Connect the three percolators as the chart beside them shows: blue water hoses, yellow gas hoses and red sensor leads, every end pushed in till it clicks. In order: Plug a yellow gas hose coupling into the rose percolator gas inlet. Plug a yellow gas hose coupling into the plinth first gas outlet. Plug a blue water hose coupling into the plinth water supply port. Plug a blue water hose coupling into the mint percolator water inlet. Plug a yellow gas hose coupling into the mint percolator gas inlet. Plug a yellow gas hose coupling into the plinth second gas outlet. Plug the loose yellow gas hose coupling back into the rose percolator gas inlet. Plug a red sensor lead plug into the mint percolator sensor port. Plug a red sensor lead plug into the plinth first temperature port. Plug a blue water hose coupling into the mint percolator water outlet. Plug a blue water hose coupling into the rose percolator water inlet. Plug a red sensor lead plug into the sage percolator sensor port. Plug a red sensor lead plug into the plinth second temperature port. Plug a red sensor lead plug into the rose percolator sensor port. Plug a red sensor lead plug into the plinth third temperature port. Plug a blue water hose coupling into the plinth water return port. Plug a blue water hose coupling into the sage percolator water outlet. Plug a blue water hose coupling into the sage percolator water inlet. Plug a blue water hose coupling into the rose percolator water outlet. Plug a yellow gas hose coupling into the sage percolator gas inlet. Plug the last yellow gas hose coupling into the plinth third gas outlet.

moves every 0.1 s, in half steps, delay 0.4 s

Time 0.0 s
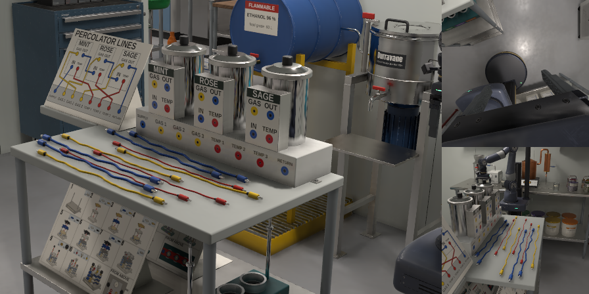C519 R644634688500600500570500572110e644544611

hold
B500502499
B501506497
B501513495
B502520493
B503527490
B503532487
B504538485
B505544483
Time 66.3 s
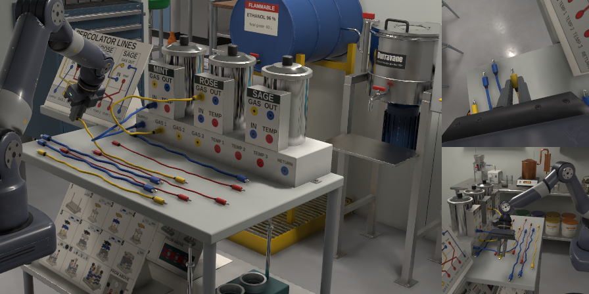C519 R393653778461585536567500574013e392563686

R555442481500518500500
R553458481500526500500
R551470483500532500500
R549478483500534500500
R549478483500536500500
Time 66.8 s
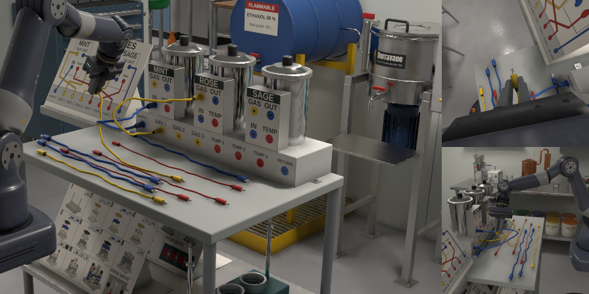C519 R409632773463584539573500568013e395558677

R543482485500538500500
R535486488500538498500
R525494490500536498500
R517498491500536500500
R514500493500538500500
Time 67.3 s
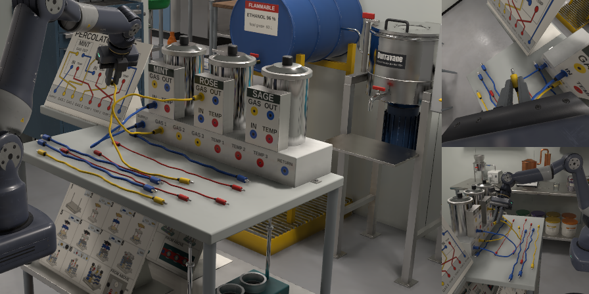C519 R422626769478584549591501540013e395554670

R510500495500536500500
R510502495500536500500
R510502495500536500500
R510502495500538500500
R510502495500538500500
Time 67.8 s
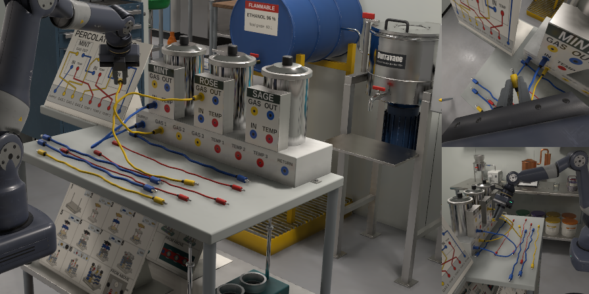C519 R427626767496585553600501506013e392552665

R508504496500536498500
R510504495500536498500
R510502495500538500500
R510502495500538500500
R510502495500536500500
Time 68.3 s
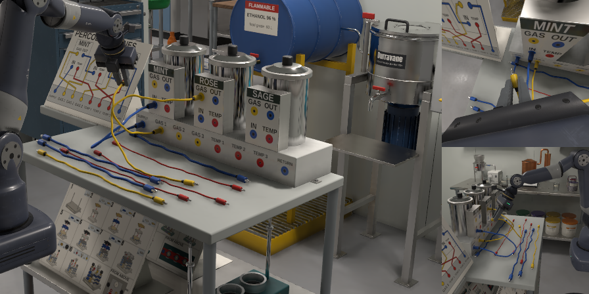C519 R430627767515585551596500471013e388551664

R512504499500534500500
R518508507500530500500
R523510515500522500500
R523508517500512500500
R519508515500506500500
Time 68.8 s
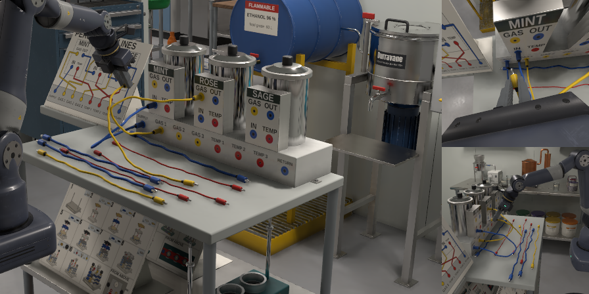C519 R433628766531585543580500441013e387551667

R510504507
hold
hold
hold
R508498508
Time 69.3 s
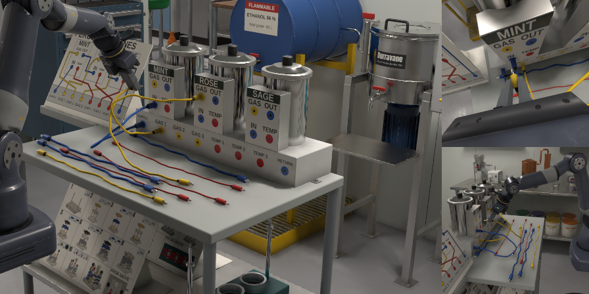C519 R438631770536585538573500432013e389555673

R519498517
R528500524
R532498528
R528498526502500500500
R521498521
R517496515
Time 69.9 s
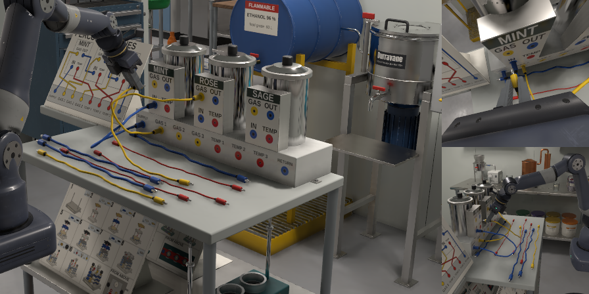C519 R441631773536585538573500432013e391557676

R515498513
R517496515
R517496515
R517496515
R519496517
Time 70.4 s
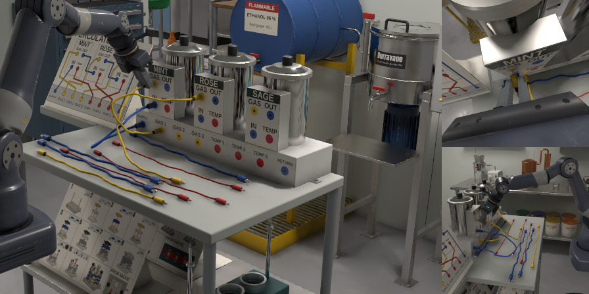C519 R446631779535585538573500432013e395561682

R511496509
R508496506
R506496502
R502496500
R502496498
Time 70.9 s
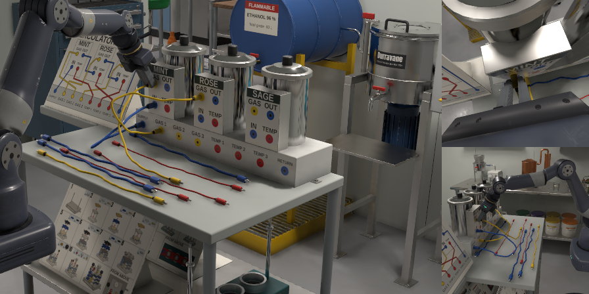C519 R448631781535586537573500432013e396563684

hold
hold
R504496500502500500510
hold
hold
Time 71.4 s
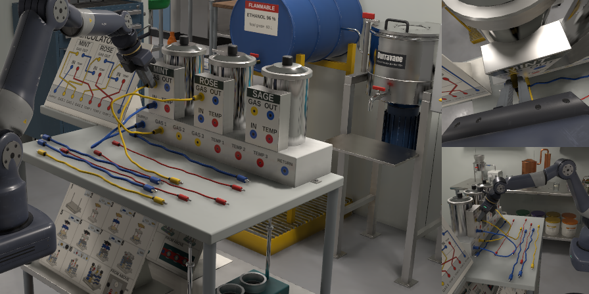C519 R448631781535585539573500432013e395562683

R498498496
R496492492
R491486489
R489478479500502500500
R488472467500506500500
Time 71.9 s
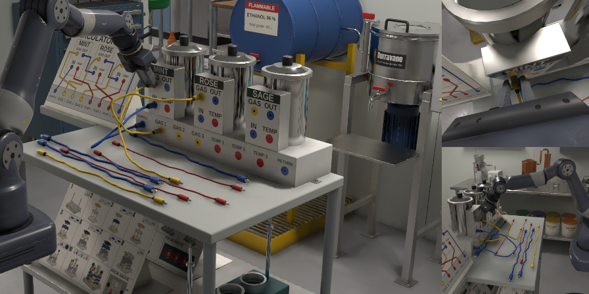C519 R448631781535585539573501432023e395562683

R493472452500512500500
R504480438500522500500
R516488425500530500500
R523496420498532500500
R529500416498536500500
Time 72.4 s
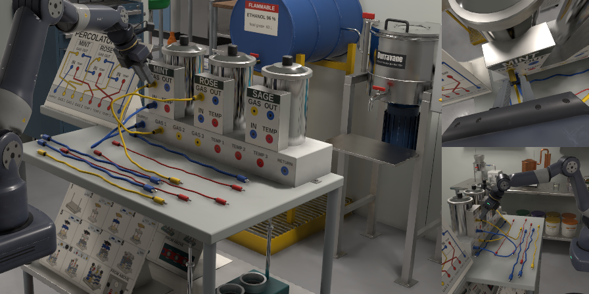C519 R446626775537585538570501429023e392557677

R529502416500536500500
R527500418500536500500
R529502416500536500500
R529508416500536500500
R527514420500536500500
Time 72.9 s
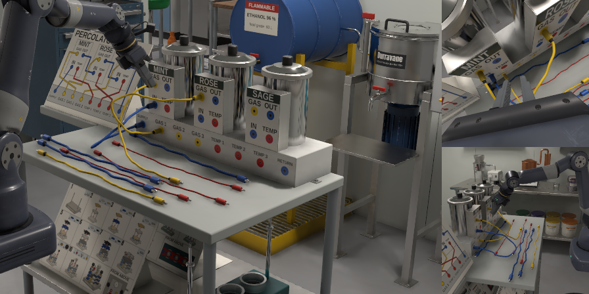C519 R452625753547585524545501411023e390552666

R525522422498536500500
R526528424498536500500
R526532424500536500500
R526536424500536500500
R524540428500536500500
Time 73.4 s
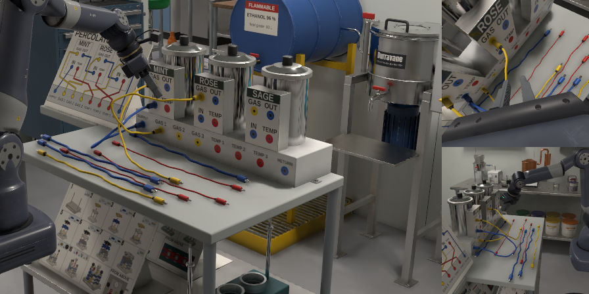C519 R459627734552585509515501401023e389549660

R522546435500536500500
R522552439498536500500
R519560445498536500500
R517566449500536500500
R515568453500536500500
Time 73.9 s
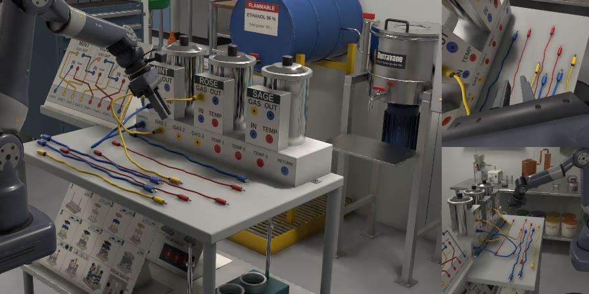C519 R467639712551585489478501403023e393550659

R513566457500532500500
R512566463500528500500
R508554473500520500500
R505540482500512500500
R501522490
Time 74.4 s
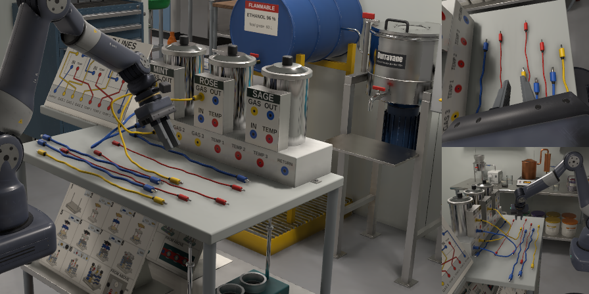C519 R472657699544585472446500416023e402555665

R500508496500502500500
hold
hold
hold
hold
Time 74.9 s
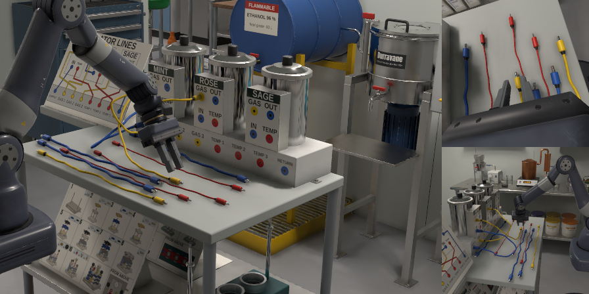C519 R473667695541585467438500422023e408559669

R498508500500498500500
R498518502
R498522502
R500520502
R504512504
R506504506
R506502506
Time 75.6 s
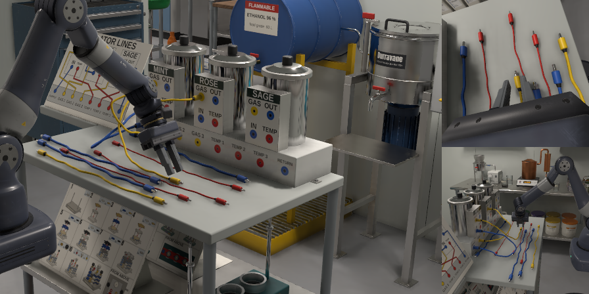C519 R473670695541585467438500422023e409560671

R506504506
R504508504
R500510502
R500508500
R500506498
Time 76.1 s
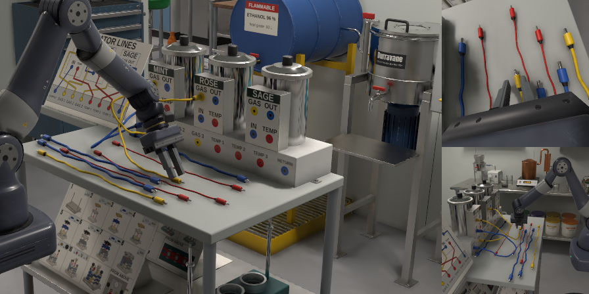C519 R474672697541585467438499421023e411562673

hold
hold
R500500498500500500477
hold
hold
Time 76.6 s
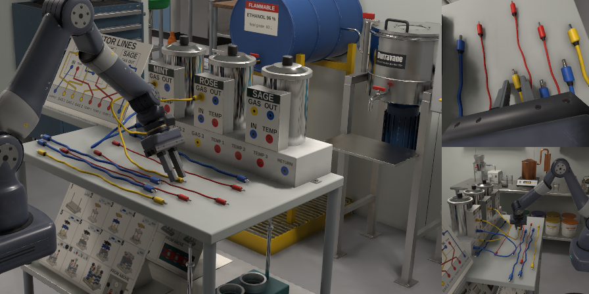C519 R475674697541585467438500421023e412563674

hold
R498498498
R498490500
R496482502502498498500
R490472505502494498500
R482466505504488498500
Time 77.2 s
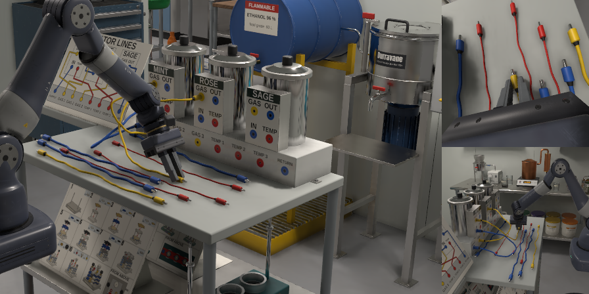C519 R475674697541585467438500421013e412563674

R475468510506480498500
R471472512508472496500
R467476514510468493500
R465476514512466495500
R465476512512466497500
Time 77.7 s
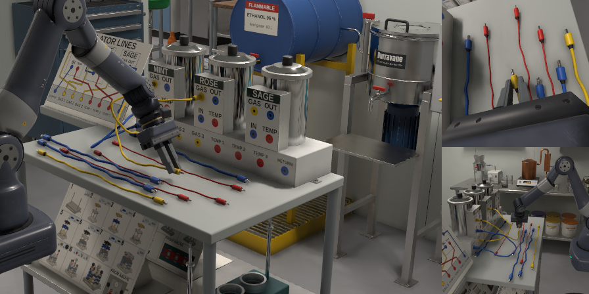C519 R472668699545585472444502417013e408559671

R467476514512466497500
R467478514512466497500
R465478514514466497500
R465480514514466499500
R465482516512466501500
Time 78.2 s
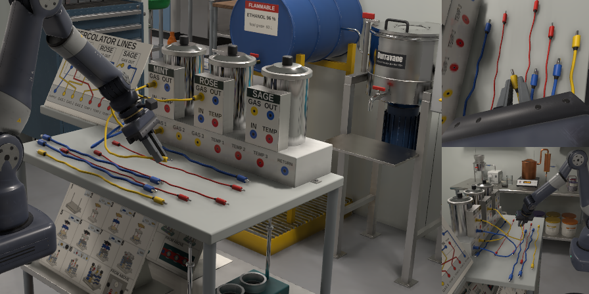C519 R462661703554584498475514404013e395550659

R465486518512466501500
R463490518512466501500
R465494516512468503500
R467496516510472503500
R471498514508474502500
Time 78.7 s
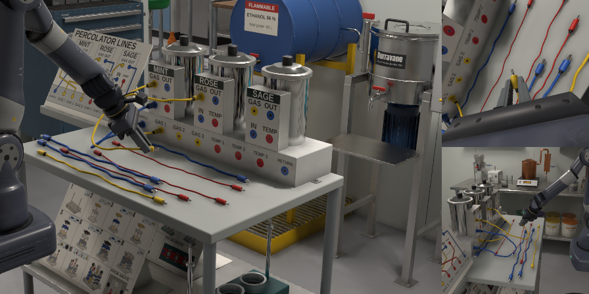C519 R452656708551582526507526404013e386546648

R477500511506478502500
R481500509506480502500
R481500511506482504500
R479500511506480504500
R475500514506476504500
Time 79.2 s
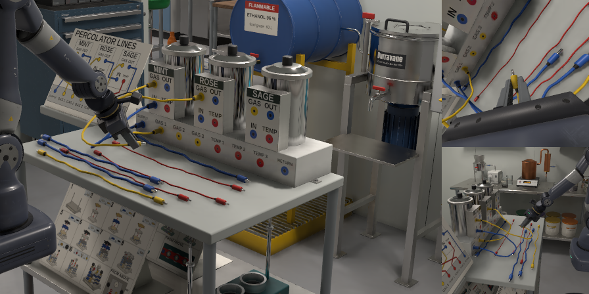C519 R444655712540580545530535411013e384545644

R473498516508476504500
R471500520510472505500
R469500524510468505500
R471506526508468506500
R477518523508472508500
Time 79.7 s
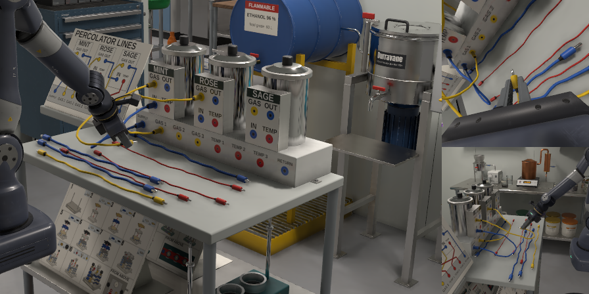C519 R438655715529578555544540420013e384545643

R496530530506478506500
R516538537504486504500
R537532548
R556520559
R566510570
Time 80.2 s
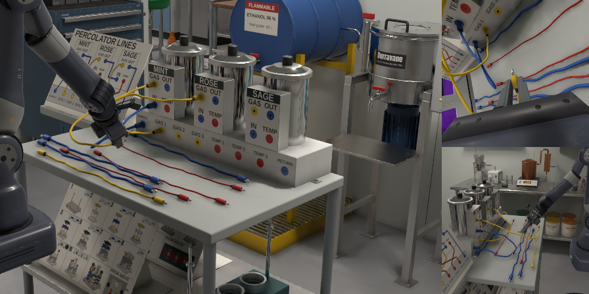C519 R432659723507574567562550439013e392547650

R569504574
R568502572
R564502566
R547502549
R530500530
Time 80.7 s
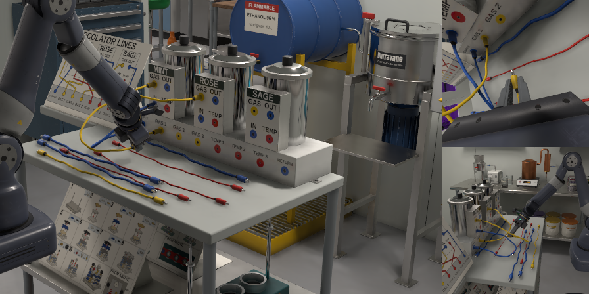C519 R444665738504573568563551441013e404554661

R515498515
hold
R500498498
hold
hold
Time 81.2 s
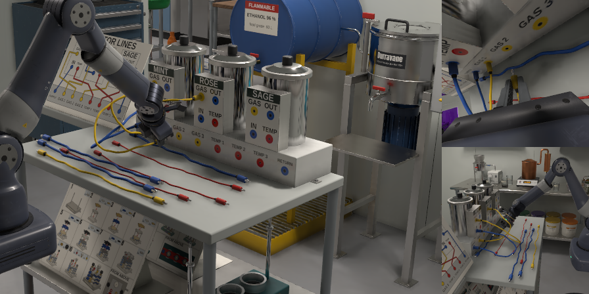C519 R458666752504573568563551441013e413562671

hold
R508498508500498500500
R519498517498498500500
R530498526498498502500
R534496530498498502500
R530498526
R521496521
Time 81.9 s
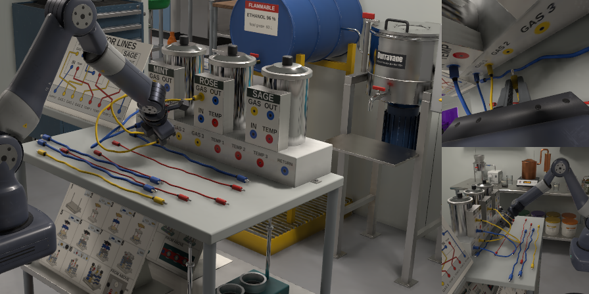C519 R460666754504574567563550441013e414564672

R517496517
R515498515
R519496515
R519496515
R519496515502502498500
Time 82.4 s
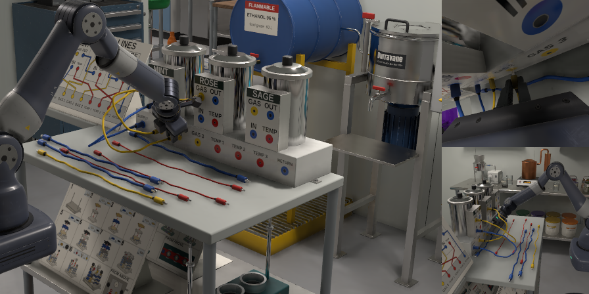C519 R466665761502575566563551441013e419569676

R521496517
R519496515
R515496511
R512496507
R510496503
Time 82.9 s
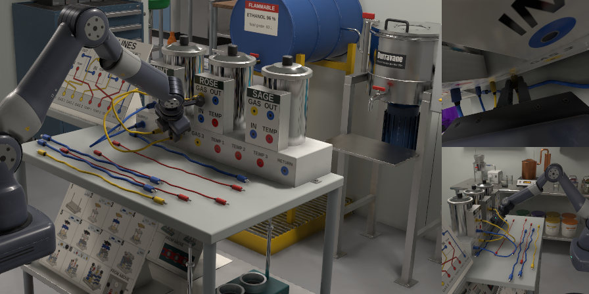C519 R467665763499576565563551442013e420571678

hold
hold
R512496507506502494500
R517498511508502492500
R519498515508504492500
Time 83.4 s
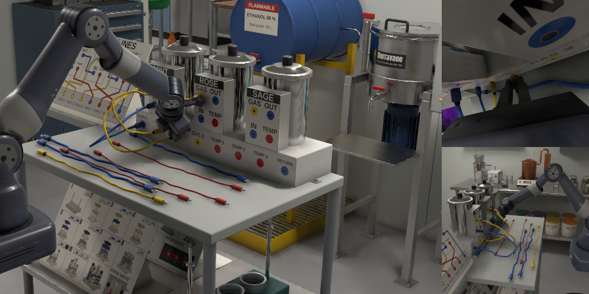C519 R467665763500575566564551442013e420570677

R521496517
R519496515502504498500
R517494513498502502500
R517494513494502502500
R517494513494504502500
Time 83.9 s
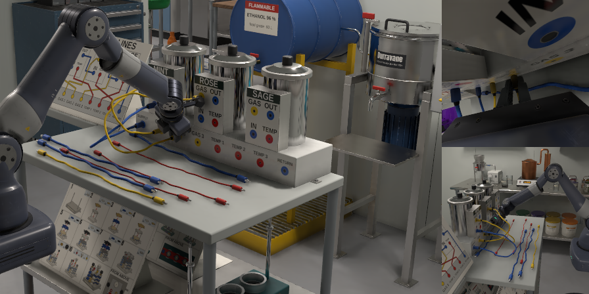C519 R468666763502573568565551443013e420571678

R515494509
R512494505
R508494502506502496500
R504496498508502494500
hold
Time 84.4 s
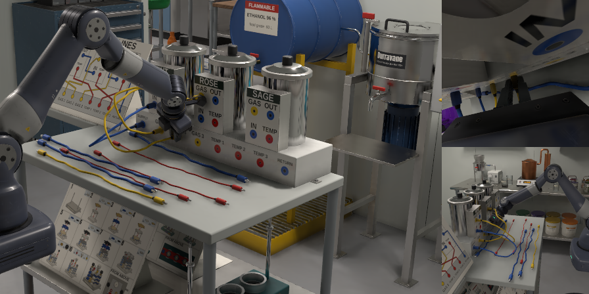C519 R468665763499577564563550440013e420571678

hold
hold
hold
hold
R500498498500500500500
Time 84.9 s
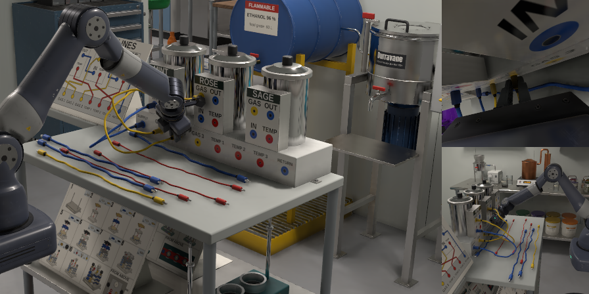C519 R468666764501575566563551442013e420570678

hold
hold
hold
R500498498500500500510
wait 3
R500496494
R499486486500500498500
R498476474
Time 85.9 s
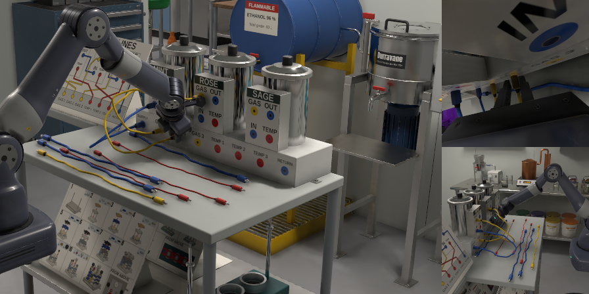C519 R468666764501575567563551442023e420570678

R495466456
R492460436
R493460420
R497460410
R498458408
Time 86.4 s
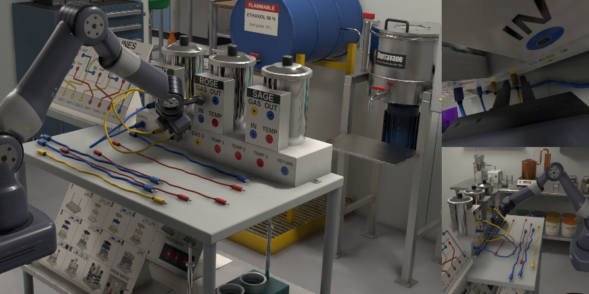C519 R468662760502575567564550442023e418566673

R499450418
R498432440
R502422462500504500500
R508420473500508498500
R514426471502514494500
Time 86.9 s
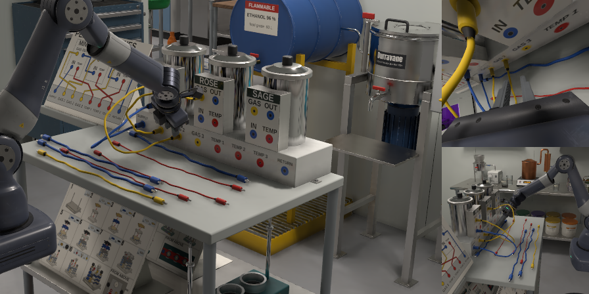C519 R467651738502575567564551442023e411556658

R524440459503522490500
R533450448505530486500
R539458442507532486500
R541462441509532487500
R540468439511532489500
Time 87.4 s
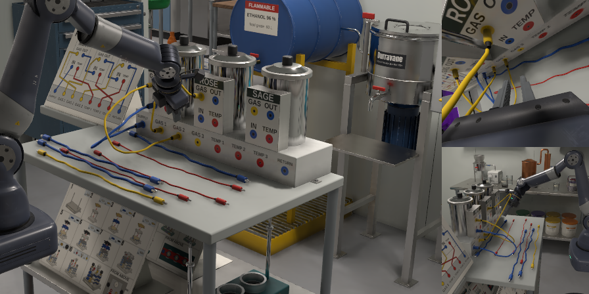C519 R470639731507580560558545432023e403551653

R538488440508532494500
R540522470502534498500
R540528474496534496500
R536528468492534496500
R534530466490536497500
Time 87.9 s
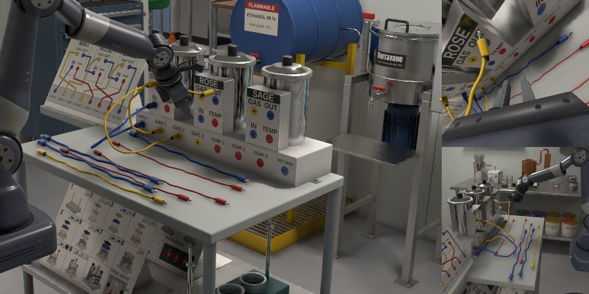C519 R481635715535581547537534414023e398548648

R534530466490536497500
R536532466488536499500
R536532464488536499500
R534532464488536499500
R534530464488536501500
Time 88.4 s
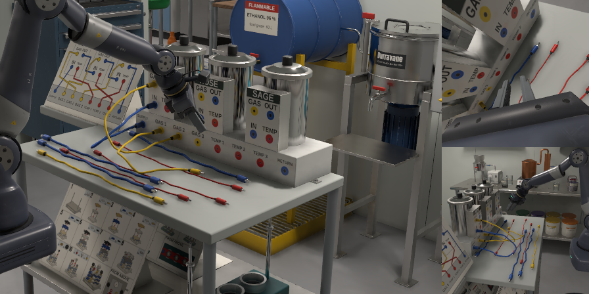C519 R491643707549583527508527404023e403551652

R536530464488536503500
R534532464488536503500
R534532464488536503500
R534530464488534505500
R532532466488534505500
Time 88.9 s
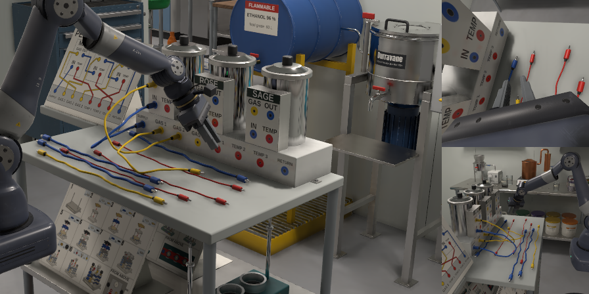C519 R501652698553585499475515405023e413557659

R528534470490530505500
R523534477492522504500
R513528483496514502500
R506518492498508500500
R502508496
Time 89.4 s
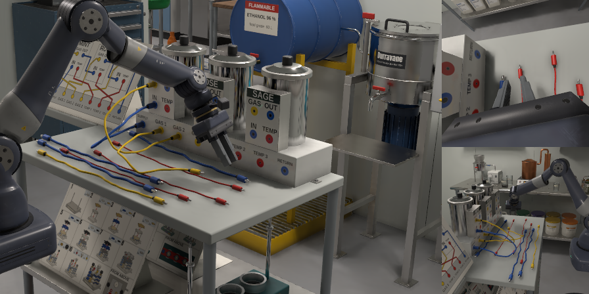C519 R511661689545585473444504417023e426568666

hold
hold
hold
hold
hold
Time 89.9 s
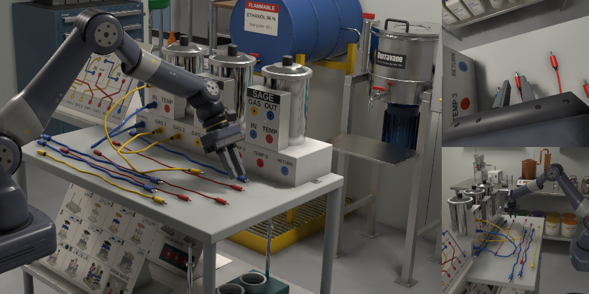C519 R514667686541585466436500423023e430572668

R496498500
hold
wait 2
R496492502502494498500
R490484507504486498500
R481474515506478496500
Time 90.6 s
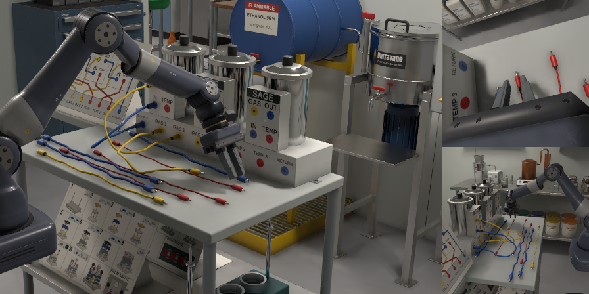C519 R513667686541585467436500423023e429572668

R471468524508472494500
R464464530512468493500
R460466536512466495500
R454470543512464497500
R449472549512464497500
R447476551512466497500
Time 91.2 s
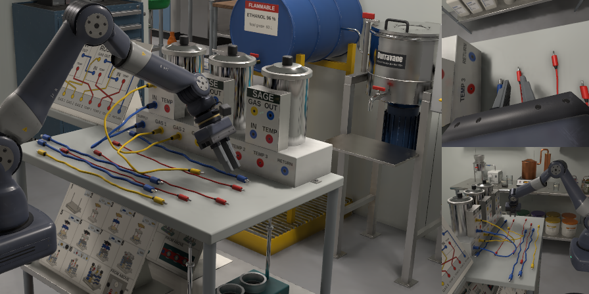C519 R509661690549585479452506413023e420563663

R443478555512466497500
R441482560512466499500
R440484562512466499500
R440486566512466501500
R438488568512466501500
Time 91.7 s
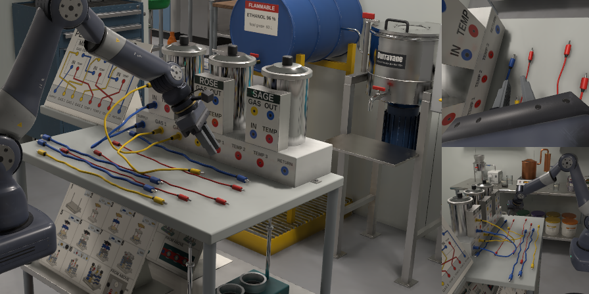C519 R495654703555584506484518403023e408554659

R436492572512466503500
R438494576512466503500
R440498574512466503500
R440500576512464505500
R445500577512464507500
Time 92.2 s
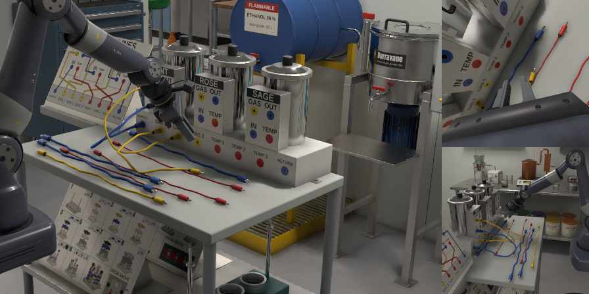C519 R478650722548581532515529405023e400551657

R449502577512466507500
R451504577512466507500
R456508575510466507500
R464510572508466508500
R470516570508470508500
